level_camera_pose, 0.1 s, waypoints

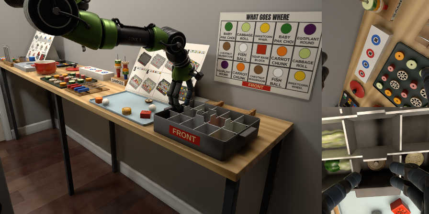R 80 286 818, 0 100 -1, -69 0 -73, 40, tips 0 -29 146, 12 28 146, -12 28 147. L -389 117 1382, 17 84 51, -36 54 -76, 126, tips 0 75 145, 12 -74 147, -12 -74 147. Base. Camera 369, 0 35 94, 100 -1 0
R520571455500600499431500427040t500500500i500500500m500500500 L403529596517584551464554424126t500500500i500500500m500500500 B500500500

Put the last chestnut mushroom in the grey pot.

R519566456500600499432499427047t500496500i500504501m500503500 L403529596517585551464553423126
